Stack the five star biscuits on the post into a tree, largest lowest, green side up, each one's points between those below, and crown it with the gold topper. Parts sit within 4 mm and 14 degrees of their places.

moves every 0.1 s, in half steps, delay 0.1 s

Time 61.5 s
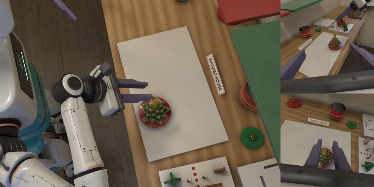C570 R496714330570567523532500405030e467677241 L452703398566540437432496427128e369739458

hold
hold
hold
hold
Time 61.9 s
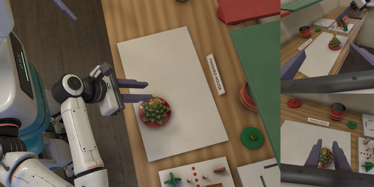C570 R496714330570567523532500405030e467677241 L452703398566540437432496427128e369739458

done
